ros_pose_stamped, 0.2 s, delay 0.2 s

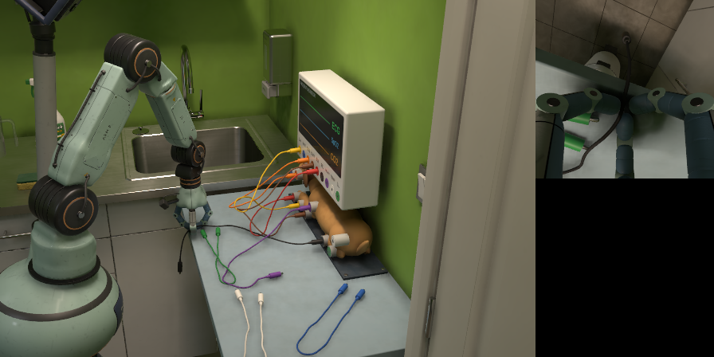R 298 230 -1, 0 -1 -100, 14 99 -1, 11, tips 0 -14 132, 12 7 132, -11 6 132. Camera 130 -1302 887, 23 88 -43, 97 -25 -1
pose: {position: {x: 0.2978, y: 0.2298, z: -0.0011}, orientation: {x: 0.069, y: 0.998, z: -0.003, w: 0.001}}
gripper: {position: 0.0111}
thumb: {thumb_x: 0.0000, thumb_y: -0.0138, thumb_z: 0.1322}
index: {index_x: 0.0122, index_y: 0.0068, index_z: 0.1320}
middle: {middle_x: -0.0112, middle_y: 0.0065, middle_z: 0.1321}

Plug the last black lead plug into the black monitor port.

pose: {position: {x: 0.2978, y: 0.2297, z: -0.0027}, orientation: {x: 0.069, y: 0.998, z: -0.003, w: 0.001}}
gripper: {position: 0.0000}
thumb: {thumb_x: 0.0000, thumb_y: -0.0076, thumb_z: 0.1331}
index: {index_x: 0.0060, index_y: 0.0036, index_z: 0.1329}
middle: {middle_x: -0.0051, middle_y: 0.0034, middle_z: 0.1330}
